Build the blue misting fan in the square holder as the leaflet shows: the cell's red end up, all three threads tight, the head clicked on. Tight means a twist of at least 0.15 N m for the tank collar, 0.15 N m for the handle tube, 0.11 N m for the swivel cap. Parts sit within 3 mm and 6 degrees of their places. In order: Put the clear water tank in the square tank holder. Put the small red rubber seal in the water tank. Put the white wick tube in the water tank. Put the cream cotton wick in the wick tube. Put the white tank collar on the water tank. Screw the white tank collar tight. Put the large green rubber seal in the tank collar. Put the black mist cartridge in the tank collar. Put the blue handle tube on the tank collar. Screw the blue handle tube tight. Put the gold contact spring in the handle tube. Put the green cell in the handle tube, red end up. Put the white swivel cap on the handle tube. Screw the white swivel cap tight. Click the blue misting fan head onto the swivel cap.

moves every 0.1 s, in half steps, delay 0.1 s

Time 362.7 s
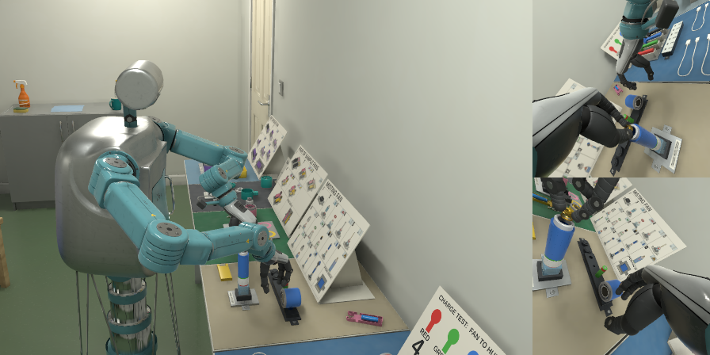C519 R515695577500600500571500571044t515517624i523576625m506576625e452630507 L491681610501600500406501534001t515464624i516441625m507456570e477640691

L499510498
L500508500
Lt499496499
hold
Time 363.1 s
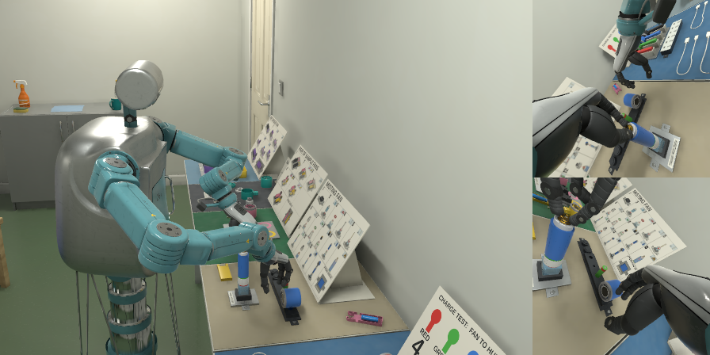C519 R515695577500600500571500571044t515517624i523576625m506576625e452630507 L491682610500600500406500534001t515464624i516441625m507456570e477640691

hold
Lt500497499
Lt500499500i500501500
Lt500501500i500499500
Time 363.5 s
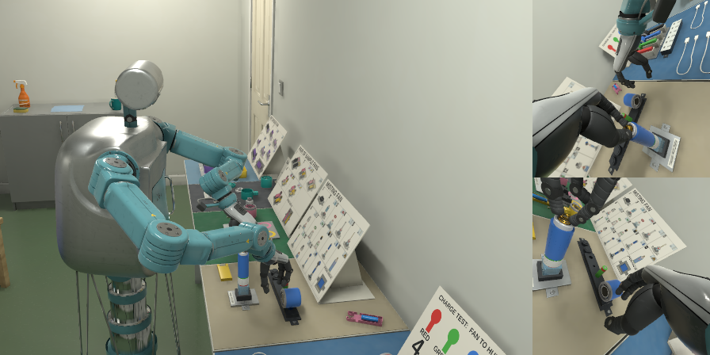C519 R515695577500600500571500571044t515517624i523576625m506576625e452630507 L491682610500600500406500534001t514464624i516441625m507456570e477640691

hold
Lt501502500i500498500
Lt501503500i500497500
Lt500506500i499495500m500500501
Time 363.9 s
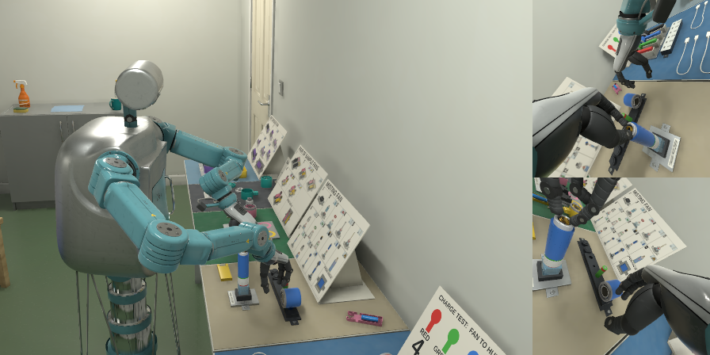C519 R515695577500600500571500571044t515517624i523576625m506576625e452630507 L491682610500600500406500534004t515466624i516439625m507456570e477640691

Lt500507500i499494500m500500502
Lt500506500
Li500497500m500500502
Lm499500502
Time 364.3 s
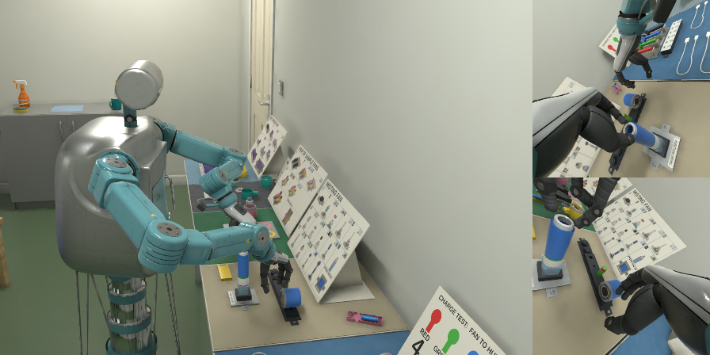C519 R515695577500600500571500571044t515517624i523576625m506576625e452630507 L491682610500600500406500534013t515473624i515434625m507456572e477640691

hold
hold
Lm500500501
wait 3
L500496500
L500488500
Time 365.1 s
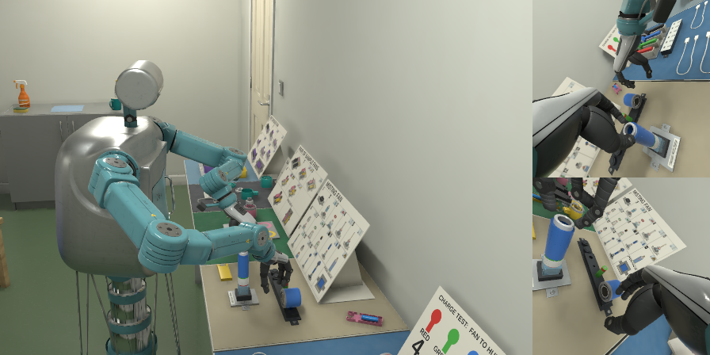C519 R515695577500600500571500571044t515517624i523576625m506576625e452630507 L491682610500600500406500534014t515474624i515433625m506456574e477640691

L500484500
L500486500
L500490500
hold
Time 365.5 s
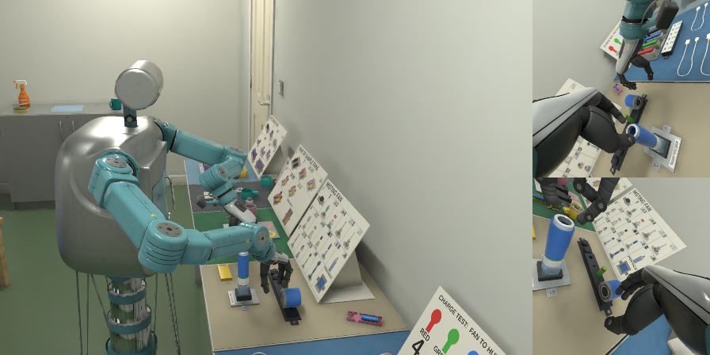C519 R515695577500600500571500571044t515517624i523576625m506576625e452630507 L491679610500600500406500534014t515474624i515433625m506456574e477639691

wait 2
Li500499500
Lt500507501i500491502m500500507
Lt500520502i501480502m499491529
Lt500532500i504471500m498464547
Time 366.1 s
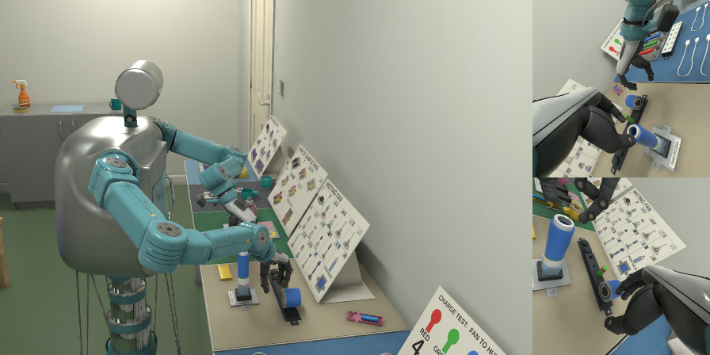C519 R515695577500600500571500571044t515517624i523576625m506576625e452630507 L491679610500600500406500534025t515480626i515424627m506457583e477639691

Lt501532497i507471497m499444542
Lm501448523
Li505489498m502467505
Lt500504499m502486500
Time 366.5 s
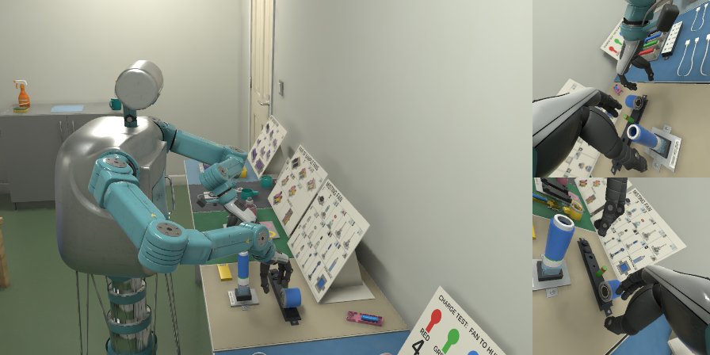C519 R515695577500600500571500571044t515517624i523576625m506576625e452630507 L491679610500600500406500534096t515511623i522395624m506400626e477639691

hold
hold
R499488498 L502490499500496500500t500491502i500506502m500503500
R499478494 L508478498500492500500t500486502i500512502m500509500
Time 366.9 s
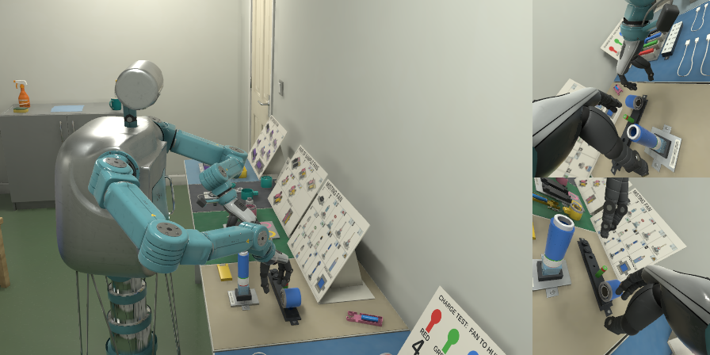C519 R515694577500600500571500571044t515517624i523576625m506576625e452630507 L491678610500600500405500533096t515511623i524395624m507395625e478639691

R501470473 L528476498500490500500t500484501i500514501m500512500
R501472451 L552486498500486500500t500488500i500511500m500512500
R502484424 L579502499500480500500t500490500i500508499m500512500e505488487
R502498409 L594518498500476500500t500488500i500510500m500512500e502492481
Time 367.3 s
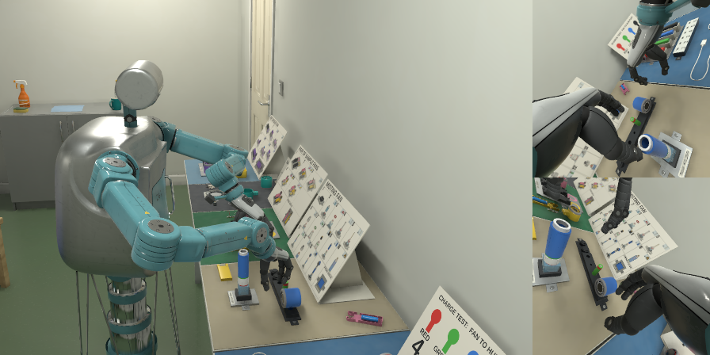C519 R515689568500600500571500571044t515517624i523576625m506576625e447626503 L501675609499600500403499522069t515494625i524410626m507409625e478636688

R502512411 L592526499500476500500t500486500i500511500m500512500e501498478
R502522428 L581532498499478498500t500488500i500511500m500512500e498504472
R500528458 L564556499499478498500t500491500i500511500m500512500e493518470
R500526482 L546580499499476498500t500499500i500501500m500502500e487532468
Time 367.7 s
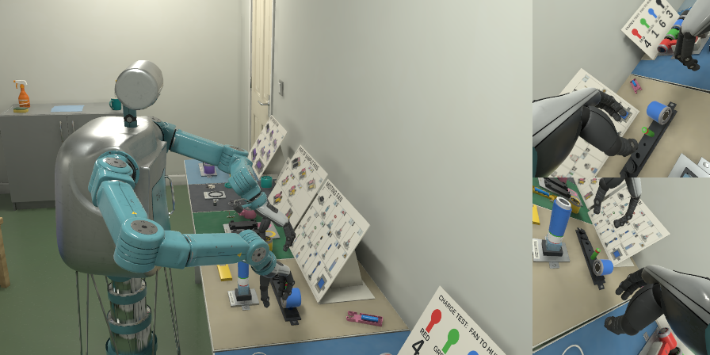C519 R515693553500600500571500571044t515517624i523576625m506576625e440625499 L518683609499600500400499506041t515480625i524423626m507424626e478637682

R498518496 L526590499499476498500t500498499i500502499m500502499
L513584500499480498500t500499500i500503500m500503500
L504562500499486498500t500498500i500504500m500504500
L500540500499490498500i500503500
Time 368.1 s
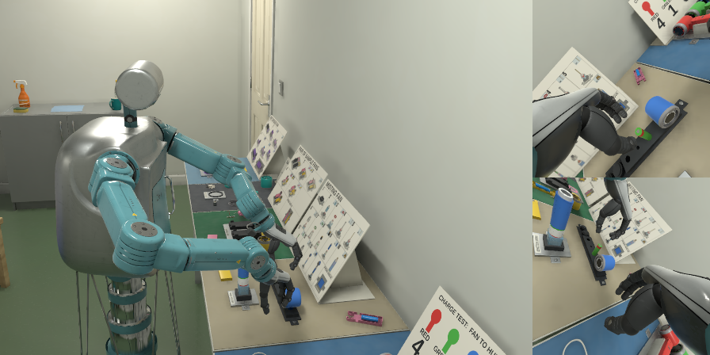C519 R515695552500600500571500571044t515517624i523576625m506576625e440626499 L522699609499600500400499491036t515478624i524427626m507428625e475645677

L500520500t499500500
Li500501500
hold
hold
hold
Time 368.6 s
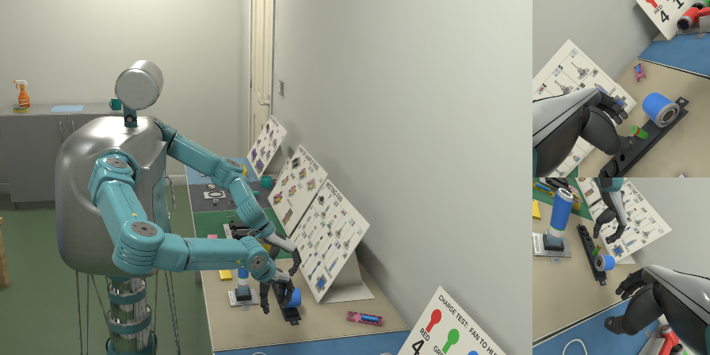C519 R515695552500600500571500571044t515517624i523576625m506576625e440626499 L522702609500600500401500489034t515478624i524429625m507428625e474646676

Lt501500500
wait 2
L503508501
L506518499502500499500
L508532498
L508540498
L507536501
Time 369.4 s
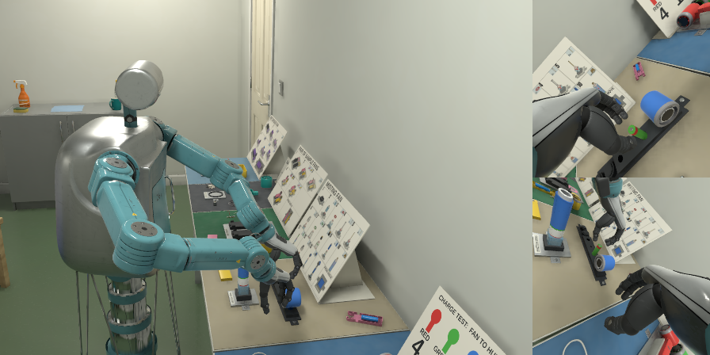C519 R515695552500600500571500571044t515517624i523576625m506576625e440626499 L524707609500600500401500489034t515478624i524429625m507428625e472648674

L503526501
L500512500
hold
hold
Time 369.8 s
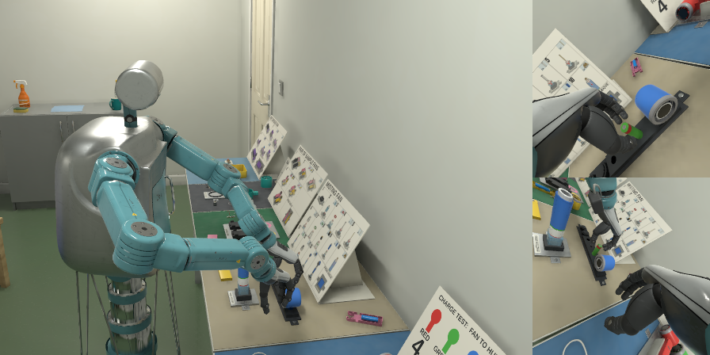C519 R515695552500600500571500571044t515517624i523576625m506576625e440626499 L524711609500600500401500489034t515478624i524429625m507428625e471650673

L502500499t500495500i500505500m500505500
L501500497
Lt500495500i500506500m500505500
Lt500495500i500506500m500505500
Lt500496500i500506500m500505500
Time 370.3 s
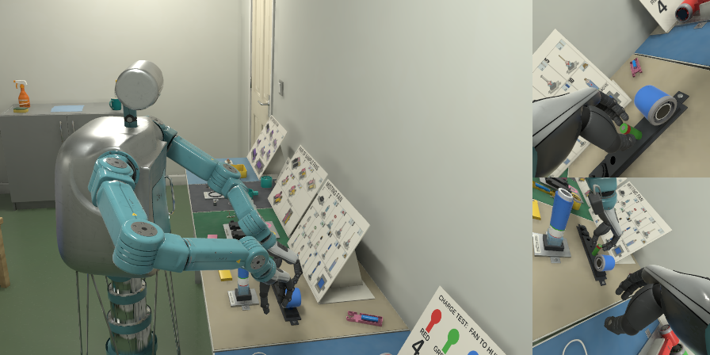C519 R515695552500600500571500571044t515517624i523576625m506576625e440626499 L524711608500600500401500489024t516473624i524434626m507433625e471650673

Lt499496500i500506500m500505500
Lt499496500i500506500m500505500
Lt500495500i500506500m500505500
Lt500495500i500506500m500506500
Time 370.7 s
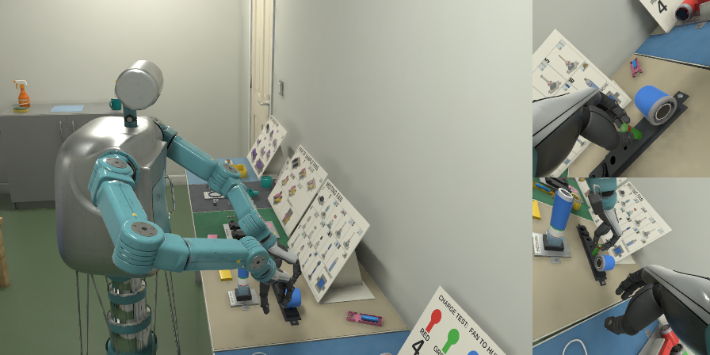C519 R515695552500600500571500571044t515517624i523576625m506576625e440626499 L524711608500600500401500489014t515469625i524441626m507439626e471650673

Lt500500499i500506500m500500499
Lt500495499i500502499m500502499
L500494500t501490497i499503498m499504498
L500482500t501492498i499500499m500504499e508486503
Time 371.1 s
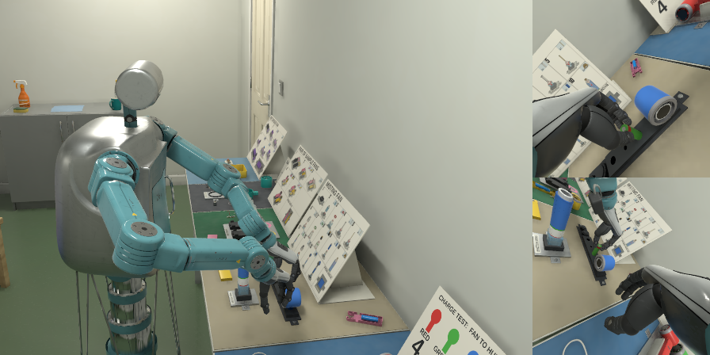C519 R515695552500600500571500571044t515517624i523576625m506576625e440626499 L524711609500600500401500489011t515469625i524445626m507440626e471649673

L500460500500504500500i499501499
L500434500500510500500i499502499m500504498
L496412500500516500500
L489398501500520500500
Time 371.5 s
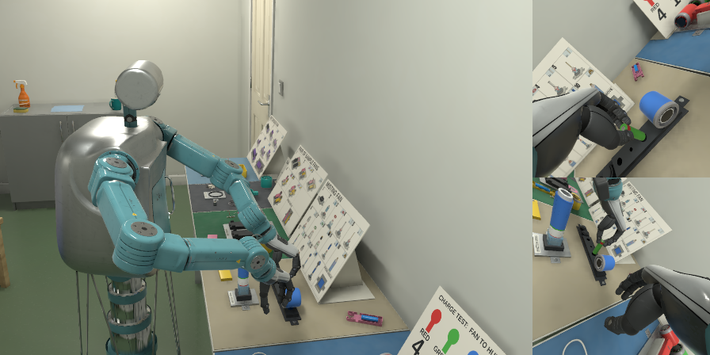C519 R515695552500600500571500571044t515517624i523576625m506576625e440626499 L524701608500600500400500494010t515467624i524443625m507440626e475644677

L478394501500522500500e523452536
L465398501501522502500t500493498i500503499e520452533
L445414501501522502500t500492498i500504499m500505498e514462531
L426430502501522502500e509474529
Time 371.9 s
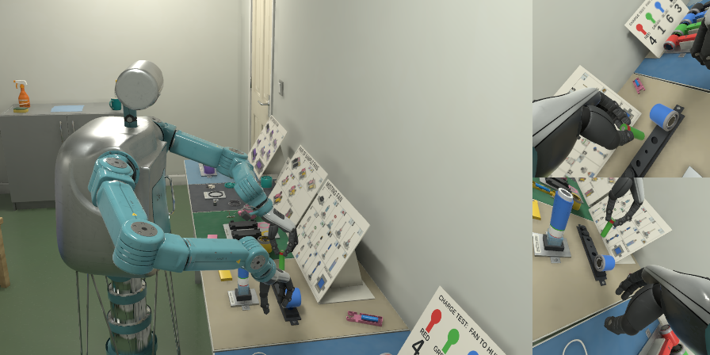C519 R515695552500600500571500571044t515517624i523576625m506576625e440626499 L519680609501600500400501510010t515467624i524444625m506440626e479635684

L413442503501520502500e506482526
L409444503501520502500e504482518
L414456505501520502500e503486512
L427476503501516502500e501494506
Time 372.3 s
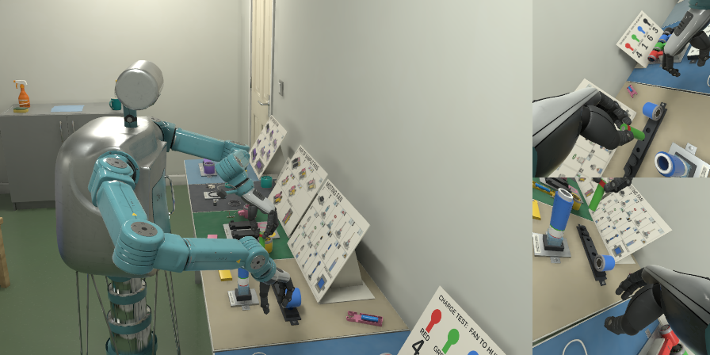C519 R515695552500600500571500571044t515517624i523576625m506576625e440626499 L501667609501600500403501525010t515467624i524444625m507440626e480631689

L450496501501512502500
L471512500501508502500
L488518499501506502500t500493498i499502499
L496512500t500494498m499504498
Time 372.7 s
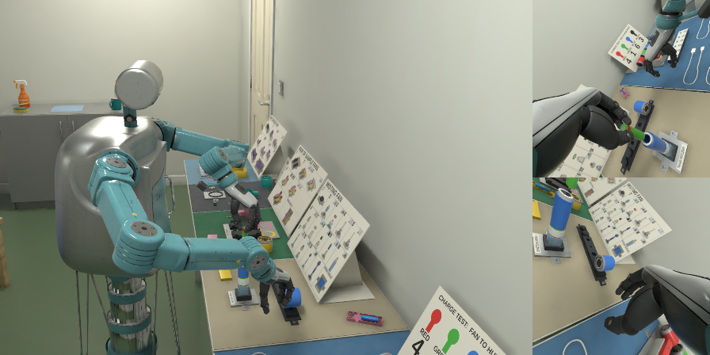C519 R515695552500600500571500571044t515517624i523576625m506576625e440626499 L491667610500600500405500532010t515467624i524444625m507440626e479632689

hold
hold
Lt500494499
hold
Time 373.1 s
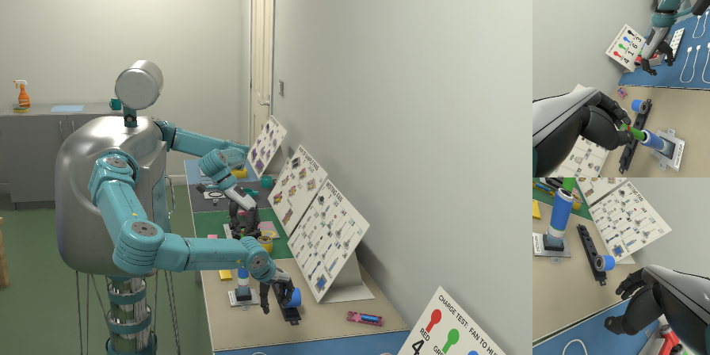C519 R515695552500600500571500571044t515517624i523576625m506576625e440626499 L491668610500600501406500533010t515467624i524444625m506440625e479633690

hold
hold
hold
L501504497
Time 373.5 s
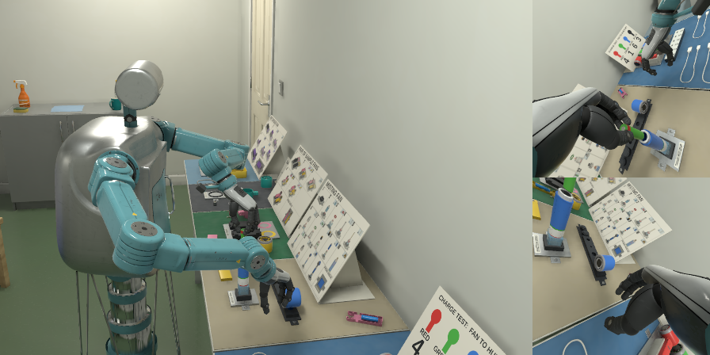C519 R515695552500600500571500571044t515517624i523576625m506576625e440626499 L491668610500600501406500533010t515468625i524444625m506440625e479633690

L501510497497500499500
L499512498
L499512498
L499512498
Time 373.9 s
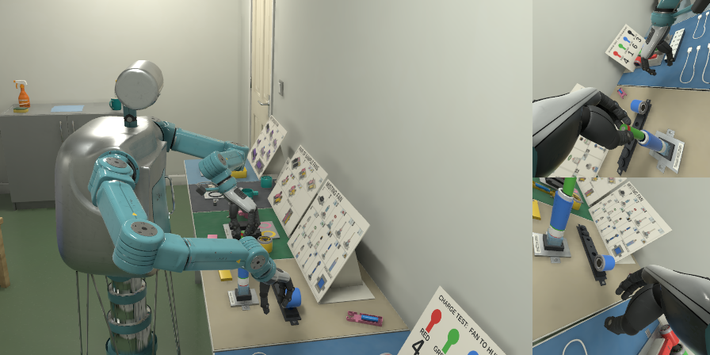C519 R515695553500600500571500571044t515517624i523576625m506576625e440626499 L491670609500600499406501533010t515468625i524444625m506440625e479634690

L500510500
L500498500t500492497
hold
Lt500492498
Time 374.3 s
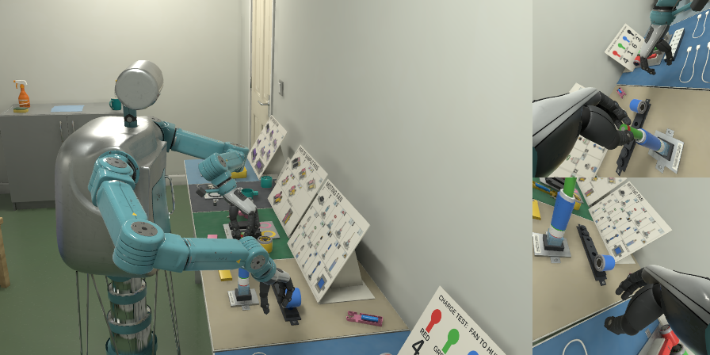C519 R515695552500600500571500571044t515517624i523576625m506576625e440626499 L491670609500600499406500533010t515467624i524444625m506440625e479634690

Lt500493498
hold
hold
L500502500t500494499
L501506502
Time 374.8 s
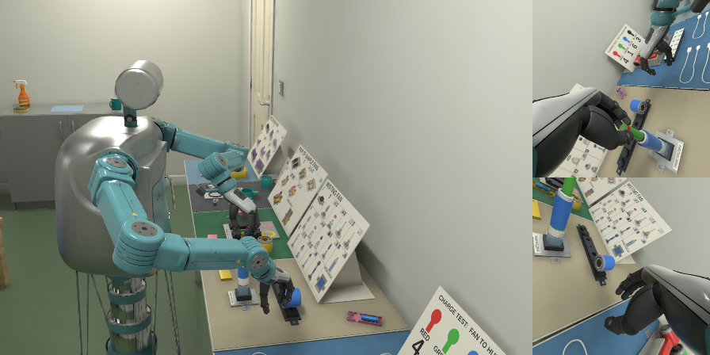C519 R515695552500600500571500571044t515517624i523576625m506576625e440626499 L491670609500600499406500533010t515467624i524444625m506440625e479634690

L501508502503500501500
hold
L500502500500500500500
hold
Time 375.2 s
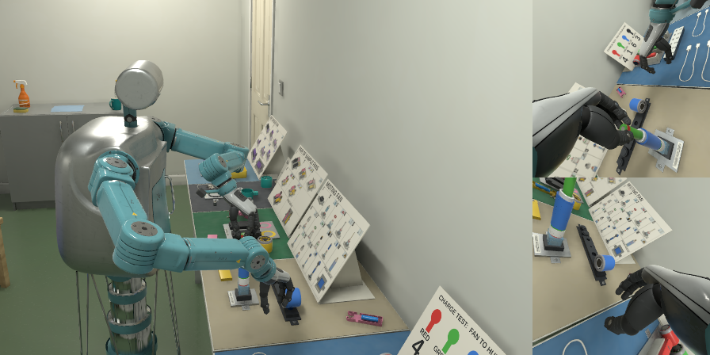C519 R515695552500600500571500571044t515517624i523576625m506576625e440626499 L491671610500600501406500533010t515467625i524444625m506440625e479635690

hold
hold
L500510500
L500524500
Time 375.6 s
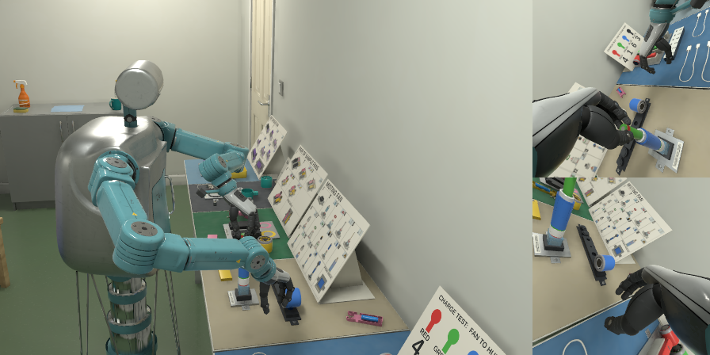C519 R515695552500600500571500571044t515517624i523576625m506576625e440626499 L491671610500600500406500533010t515467625i524444625m506440625e479635690

L500538500
L500546500
L500542500
L500532500
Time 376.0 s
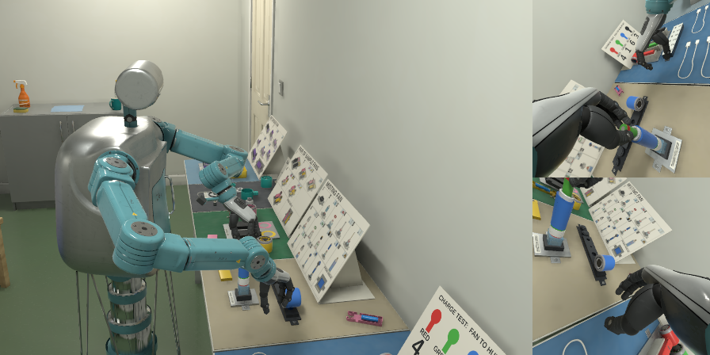C519 R515695552500600500571500571044t515517624i523576625m506576625e440626499 L491678610500600500406500533010t515467625i524444625m506440625e477639690

L500518500
hold
hold
Lt499493498
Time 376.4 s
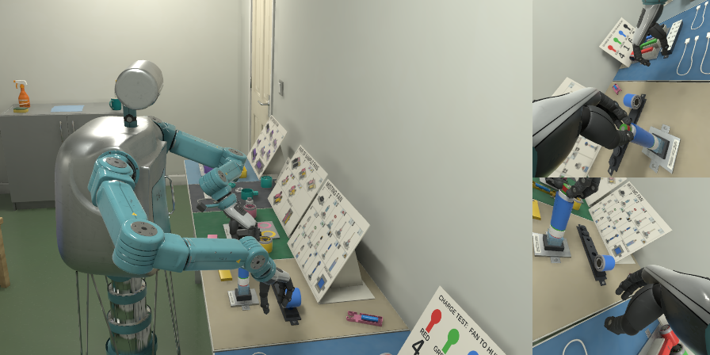C519 R515695552500600500571500571044t515517624i523576625m506576625e440626499 L491682609500600500406500533010t515467625i524444625m506440625e477641691

Lt499495498m500503499
Lt500499500i500501500m500501500
Lt500501500i500499500m500499500
Lt500501500i500498500m500498500
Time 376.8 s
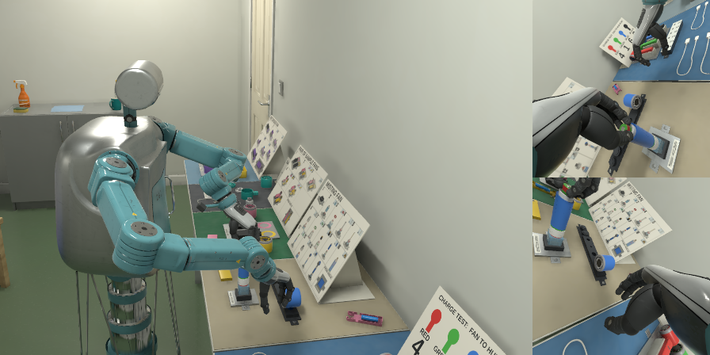C519 R515695552500600500571500571044t515517624i523576625m506576625e440626499 L491682609500600500406500533011t515468625i524444625m506440625e477641691

Lt500502500i500497500m500497500
Lt500503500i500497500m500496500
Lt500506500i500491500m500492501
Lt501510500i500486500m500484501
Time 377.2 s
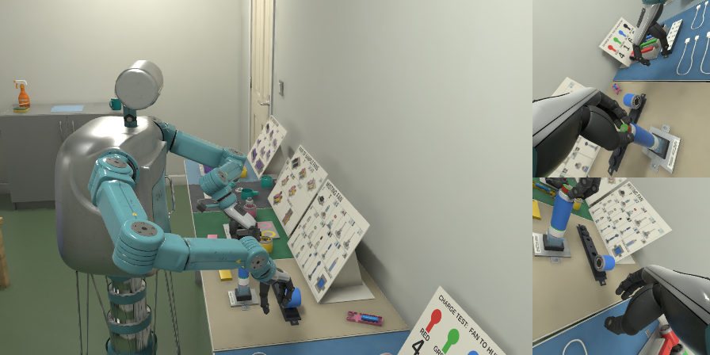C519 R515695552500600500571500571044t515517624i523576625m506576625e440626499 L491683610500600500406500533016t515471625i524441625m506438624e477641691

Lt501514500i500482500m500477500
Li500486500m501477500
Lm501482499
Lm501500500
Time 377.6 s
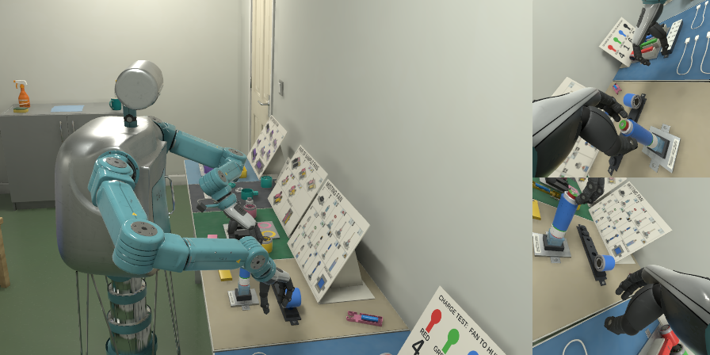C519 R515695552500600500571500571044t515517624i523576625m506576625e440626499 L491683610500600500406500533050t515484625i524423625m506414625e477641691

Lm500507501
Lm500509501
Lm500505501
hold
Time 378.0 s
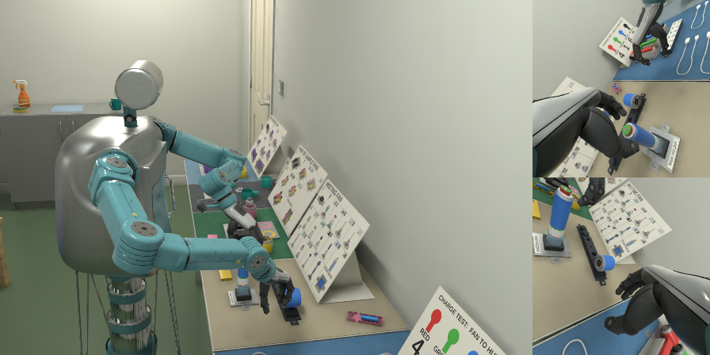C519 R515695552500600500571500571044t515517624i523576625m506576625e440626499 L491683610500600500406500533051t515486625i524421625m507419625e477641691

Lm500501500
hold
L500496500
L500484500
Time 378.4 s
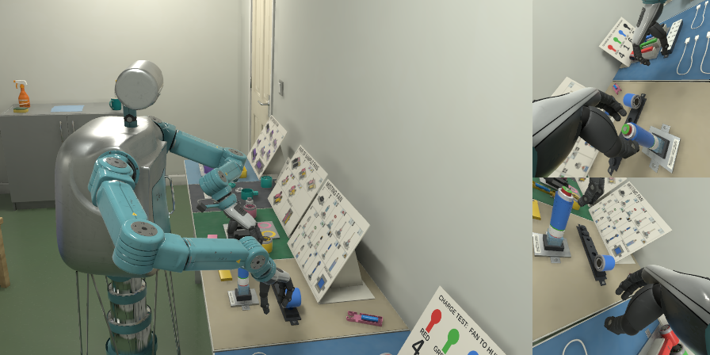C519 R515695552500600500571500571044t515517624i523576625m506576625e440626499 L491683610500600500406500533050t515486625i524421625m507420625e477641691

L501476506500498500500
L501474526500494500500e505482520
L503480554500492500500
L506492583500488500500
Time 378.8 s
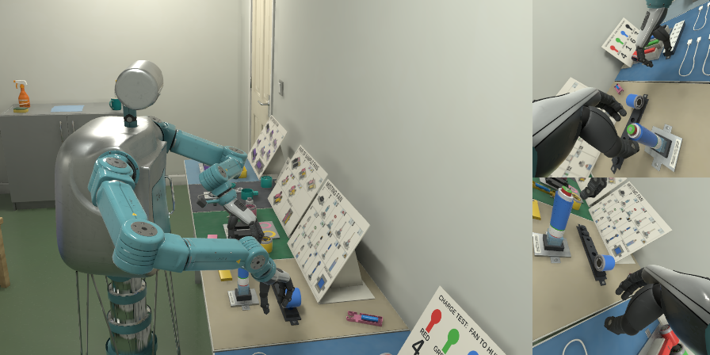C519 R515695552500600500571500571044t515517624i523576625m506576625e440626499 L491679612500600500405500532050t515486625i524421625m507420625e477639692

L506504603500484500500
L506510612500482500500
L504514613501482502500e465496600
L506518612501482502500e458490599
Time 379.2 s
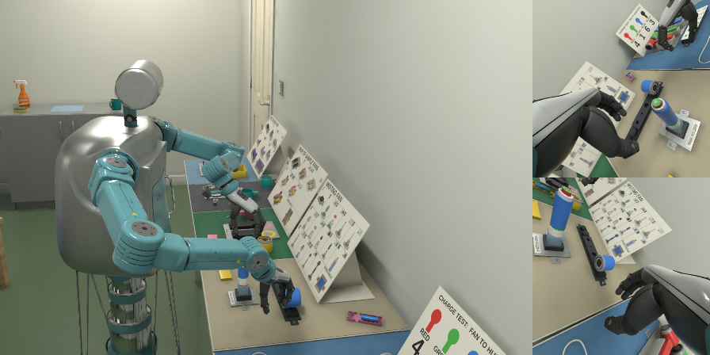C519 R515695553500600500571500571044t515517624i523576625m506576625e440626499 L493679635500600499402501520050t515486625i524421625m507420625e471639716

L506520612503482501500
L507520614502482499500
L506520612500484500500
L504520613500484500500
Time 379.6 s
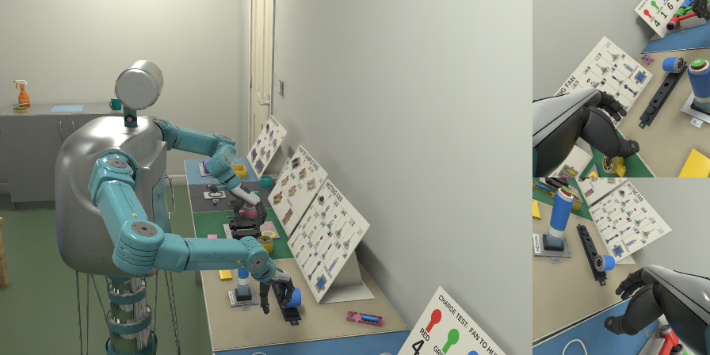C519 R515695552500600500571500571044t515517624i523576625m506576625e440626499 L494683658500600500400500507050t515486625i524421625m507420625e458637736

L504520613500482500500e422472578
L504520613501482502500
L501520612500482500500
L500520613502482499500
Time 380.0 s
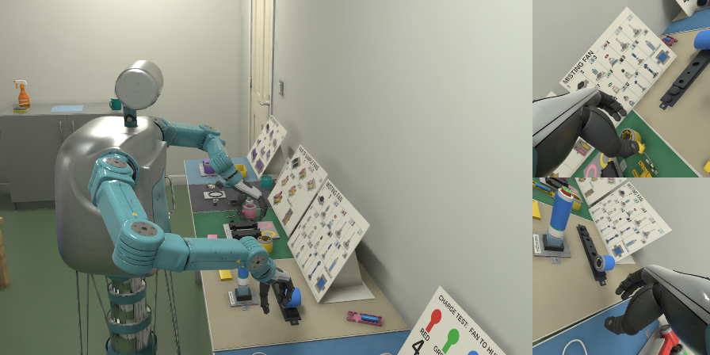C519 R515695552500600500571500571044t515517624i523576625m506576625e440626499 L495687682500600500400500495050t515486625i524421625m507420625e441631751

L500520613502484499500
L500518613500484500500
L498518614500482500500
L498518614500482500500
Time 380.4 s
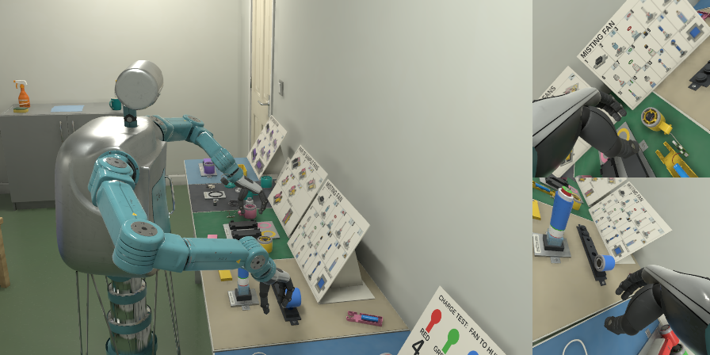C519 R515695552500600500571500571044t515517624i523576625m506576625e440626499 L495691706500600500402500482050t515486625i524421625m507420625e425624759

L498516614500482500500
L495516613500482500500
L493516613500482500500
L492516614500484500500
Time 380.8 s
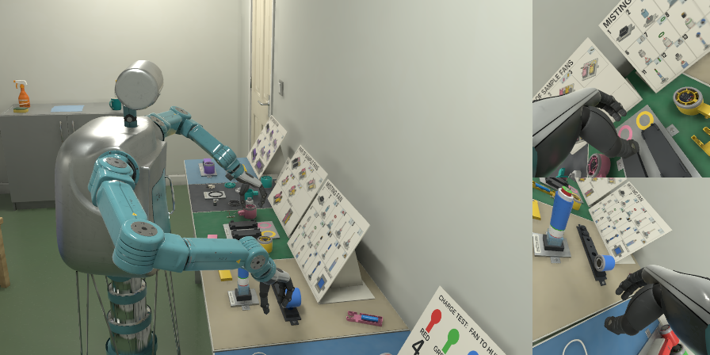C519 R515695552500600500571500571044t515517624i523576625m506576625e440626499 L494695730500600500405500470050t515486625i524421625m507420625e414618762

L493516613502484499500
L491516612502482499500
L491514612500482500500
L491516612500482500500
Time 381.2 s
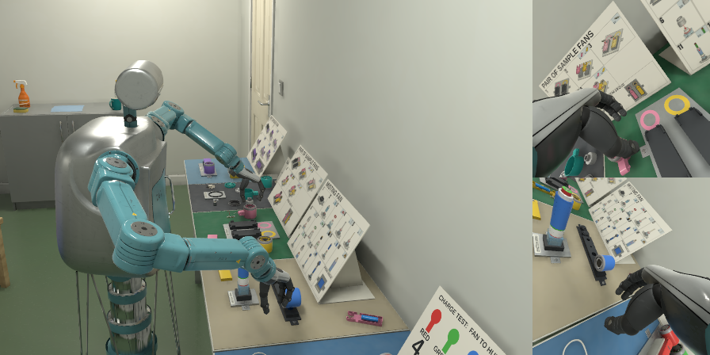C519 R515695552500600500571500571044t515517624i523576625m506576625e440626499 L492698754500600500409500458050t515486625i524421625m507420625e408614762

L492516614500482500500
L491518612500484500500
L491518612502484499500
L490522611502482499500
